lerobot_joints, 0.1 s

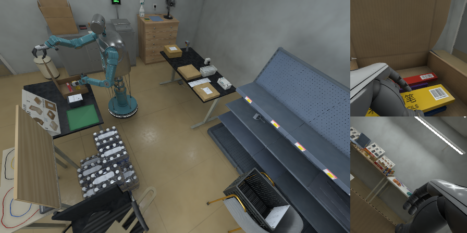R joints 69 13 -44 86 15 -70 39, 679 -69 1152, 47 11 -88, 87 11 48, 30, tips 15 24 124, 21 69 125, 4 69 125. L joints 23 15 -47 85 8 -35 75, 497 -6 795, 10 -66 -74, -99 -16 0, 26, tips 15 -18 124, 15 -74 125, 7 -44 63. Torso joints 350. Base. Camera 312 1677 2104, -42 -46 -78, -85 50 16
{"right_j1.pos": 68.7, "right_j2.pos": 13.4, "right_j3.pos": -43.6, "right_j4.pos": 86.3, "right_j5.pos": 15.4, "right_j6.pos": -69.8, "right_j7.pos": 39.4, "right_grip.pos": 31, "right_thumb_x.pos": 14.7, "right_thumb_y.pos": 23.9, "right_thumb_z.pos": 124.3, "right_index_x.pos": 21.3, "right_index_y.pos": 69.0, "right_index_z.pos": 125.1, "right_middle_x.pos": 4.2, "right_middle_y.pos": 69.2, "right_middle_z.pos": 124.9, "left_j1.pos": 22.9, "left_j2.pos": 14.8, "left_j3.pos": -46.9, "left_j4.pos": 84.8, "left_j5.pos": 8.0, "left_j6.pos": -34.6, "left_j7.pos": 74.5, "left_grip.pos": 27, "left_thumb_x.pos": 15.5, "left_thumb_y.pos": -18.2, "left_thumb_z.pos": 124.4, "left_index_x.pos": 15.0, "left_index_y.pos": -74.1, "left_index_z.pos": 125.2, "left_middle_x.pos": 6.8, "left_middle_y.pos": -44.3, "left_middle_z.pos": 62.9, "t1.pos": 350.1, "forward.pos": 0.0, "left.pos": 0.0, "turn_left.pos": 0.0}

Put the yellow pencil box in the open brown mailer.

{"right_j1.pos": 69.0, "right_j2.pos": 11.7, "right_j3.pos": -45.5, "right_j4.pos": 86.4, "right_j5.pos": 11.9, "right_j6.pos": -70.3, "right_j7.pos": 40.0, "right_grip.pos": 31, "right_thumb_x.pos": 14.8, "right_thumb_y.pos": 24.3, "right_thumb_z.pos": 123.8, "right_index_x.pos": 21.3, "right_index_y.pos": 69.0, "right_index_z.pos": 125.1, "right_middle_x.pos": 4.2, "right_middle_y.pos": 69.1, "right_middle_z.pos": 125.0, "left_j1.pos": 22.9, "left_j2.pos": 14.0, "left_j3.pos": -47.3, "left_j4.pos": 81.3, "left_j5.pos": 8.0, "left_j6.pos": -31.5, "left_j7.pos": 73.9, "left_grip.pos": 11, "left_thumb_x.pos": 15.5, "left_thumb_y.pos": -27.2, "left_thumb_z.pos": 123.1, "left_index_x.pos": 16.0, "left_index_y.pos": -64.6, "left_index_z.pos": 123.5, "left_middle_x.pos": 6.8, "left_middle_y.pos": -44.4, "left_middle_z.pos": 62.8, "t1.pos": 350.1, "forward.pos": 0.1, "left.pos": 0.3, "turn_left.pos": 0.0}
